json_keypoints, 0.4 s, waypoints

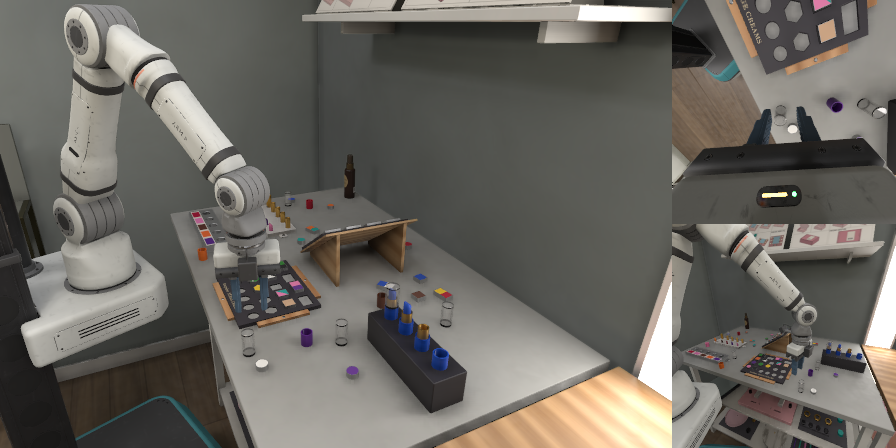R 188 -432 91, 2 4 -100, 83 -55 0, 36. Base. Camera -196 -1058 567, 63 66 -40, 72 -69 1
{"arm": {"points": [185.6, -436.9, 211.1, 164.7, -417.0, 91.3, 211.1, -447.6, 91.1]}, "base": [0.0, 0.0, 0.000]}

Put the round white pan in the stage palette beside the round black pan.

{"arm": {"points": [160.0, -497.4, 190.9, 136.7, -480.9, 71.0, 183.1, -511.6, 70.7]}, "base": [0.0, 0.0, -0.001]}
